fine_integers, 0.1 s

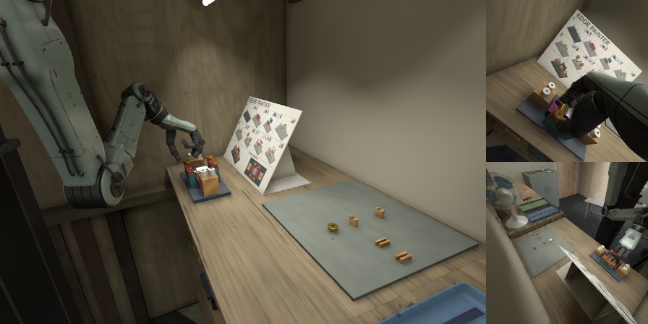R 243 455 950, 3 2 -100, 92 40 4, 40, tips 19 26 148, 31 85 150, 8 86 149, -13 48 80. Base. Camera 383 -501 1277, 6 93 -37, 99 -9 -7
24252,45544,95016,17180,26105,530,4035,1942,2631,14837,3104,8534,14975,844,8618,14938,-1345,4837,7976,0,0,0

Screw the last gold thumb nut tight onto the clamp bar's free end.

26652,43268,96502,17821,25659,428,4066,1953,2580,14857,3108,8541,14973,861,8650,14949,-1345,4837,7987,-5,0,3
